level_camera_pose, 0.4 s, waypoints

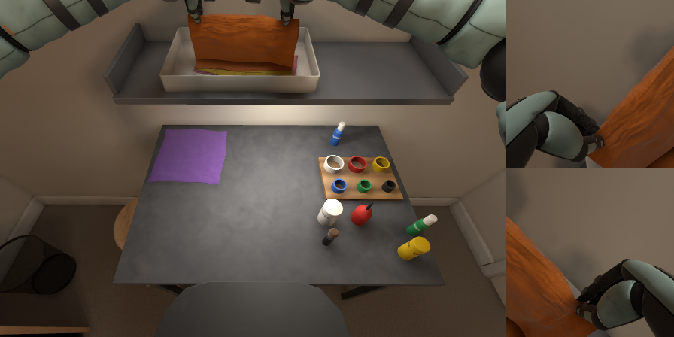R 71 226 541, 2 95 32, 6 -32 95, 0, tips 13 37 103, 18 45 105, 4 46 104. L -120 226 553, 2 95 32, -6 32 -95, 0, tips 14 -36 103, 17 -46 105, 4 -47 105. Base. Head 0 52. Camera 691, 0 82 57, 100 0 0
R518556385502595532506468595000t500500500i500500500m500500500 L470557388502595532494532405000t500500500i500500500m500500500 B500500500 E500500

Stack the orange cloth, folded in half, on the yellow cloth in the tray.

R518561386502595532506468595000t503525486i497479489m501494497 L470561389501595531494531405000t503475487i499520490m499509496
